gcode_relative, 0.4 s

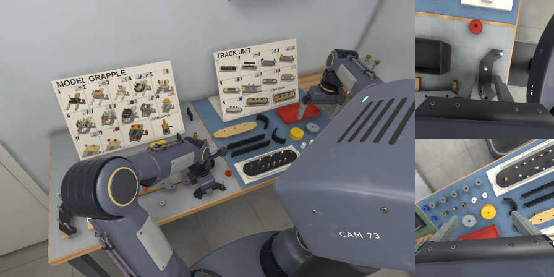R 411 -454 161, 0 0 -100, 34 94 0, 110. L 360 8 19, 0 -21 -98, -100 -2 0, 42. Base. Camera -43 204 749, 61 -29 -73, -39 -92 4

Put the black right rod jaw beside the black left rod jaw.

T2 G91 G1 X0.2 Y0.5 Z-3.8 A0.0 B0.0 C0.1 S1.8
